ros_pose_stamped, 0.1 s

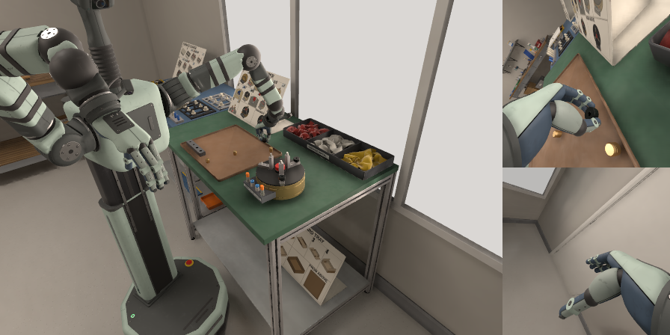R 525 -248 458, 0 0 -100, 100 0 0, 81, tips 13 -10 103, 18 89 104, 3 89 105, -11 90 102. L 191 592 46, 0 0 -100, 98 -18 0, 17, tips 13 -23 104, 20 -52 105, 5 -53 106, -8 -34 49. Base. Camera 979 -505 762, -53 65 -54, 80 59 -7
right_pose: {position: {x: 0.5247, y: -0.2480, z: 0.4583}, orientation: {x: 0.707, y: 0.707, z: -0.001, w: 0.000}}
right_gripper: {position: 0.0806}
right_thumb: {thumb_x: 0.0125, thumb_y: -0.0103, thumb_z: 0.1033}
right_index: {index_x: 0.0177, index_y: 0.0890, index_z: 0.1043}
right_middle: {middle_x: 0.0033, middle_y: 0.0895, middle_z: 0.1053}
right_ring: {ring_x: -0.0105, ring_y: 0.0899, ring_z: 0.1022}
left_pose: {position: {x: 0.1912, y: 0.5917, z: 0.0456}, orientation: {x: -0.769, y: -0.640, z: -0.003, w: 0.000}}
left_gripper: {position: 0.0170}
left_thumb: {thumb_x: 0.0126, thumb_y: -0.0230, thumb_z: 0.1043}
left_index: {index_x: 0.0201, index_y: -0.0518, index_z: 0.1051}
left_middle: {middle_x: 0.0048, middle_y: -0.0535, middle_z: 0.1058}
left_ring: {ring_x: -0.0083, ring_y: -0.0343, ring_z: 0.0486}
base: {forward: 0.0000, left: 0.0000, turn_left: 0.000}

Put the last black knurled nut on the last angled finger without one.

right_pose: {position: {x: 0.5250, y: -0.2483, z: 0.4581}, orientation: {x: 0.707, y: 0.707, z: -0.001, w: 0.000}}
left_pose: {position: {x: 0.2088, y: 0.5798, z: 0.0657}, orientation: {x: -0.787, y: -0.617, z: -0.002, w: 0.002}}
left_gripper: {position: 0.0025}
left_thumb: {thumb_x: 0.0129, thumb_y: -0.0340, thumb_z: 0.1014}
left_index: {index_x: 0.0194, index_y: -0.0477, index_z: 0.1041}
left_middle: {middle_x: 0.0054, middle_y: -0.0486, middle_z: 0.1035}
left_ring: {ring_x: -0.0083, ring_y: -0.0348, ring_z: 0.0479}
base: {forward: 0.0000, left: 0.0001, turn_left: 0.000}
